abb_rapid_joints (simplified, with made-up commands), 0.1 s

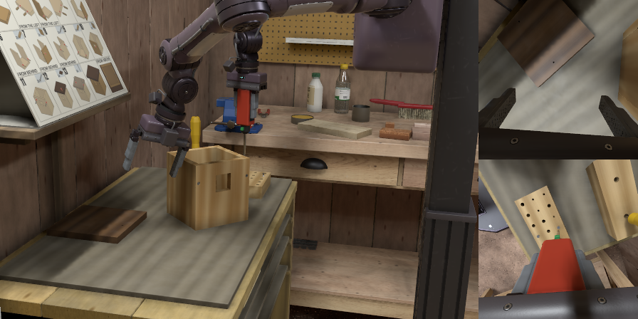R joints 103 49 -122 105 -66 2 -109, 461 -246 237, 0 0 -100, 96 -29 0, 42. L joints 84 40 -110 88 -53 -19 89, 575 204 179, 33 2 -94, -69 -68 -26, 110. Torso joints 920. Base. Camera 19 1569 595, 24 -94 -26, -97 -25 2
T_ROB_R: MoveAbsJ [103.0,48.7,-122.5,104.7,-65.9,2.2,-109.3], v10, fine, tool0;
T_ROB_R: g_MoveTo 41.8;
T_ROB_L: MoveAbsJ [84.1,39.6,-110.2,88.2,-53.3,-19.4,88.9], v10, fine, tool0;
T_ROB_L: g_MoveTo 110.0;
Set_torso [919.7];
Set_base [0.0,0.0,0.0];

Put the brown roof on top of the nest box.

T_ROB_R: MoveAbsJ [103.1,48.8,-122.5,104.8,-66.0,2.2,-109.2], v10, fine, tool0;
T_ROB_R: g_MoveTo 31.8;
T_ROB_L: MoveAbsJ [79.7,36.7,-107.3,80.6,-51.3,-19.3,96.4], v400, fine, tool0;
